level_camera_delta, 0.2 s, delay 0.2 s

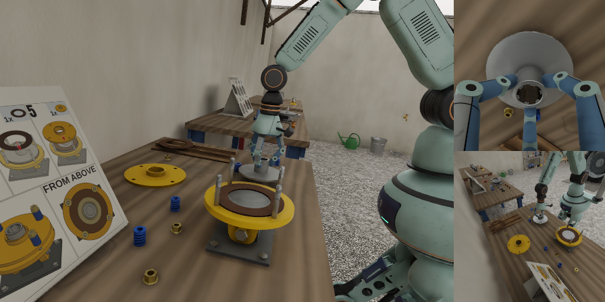R 138 254 796, 1 100 0, -100 1 -5, 36, tips 0 -26 146, 22 13 145, -22 14 145. Base. Camera 1145, 3 28 96, 99 -11 0

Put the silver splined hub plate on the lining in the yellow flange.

R499493497500499500485t500532481i464478472m536477472 B500500500
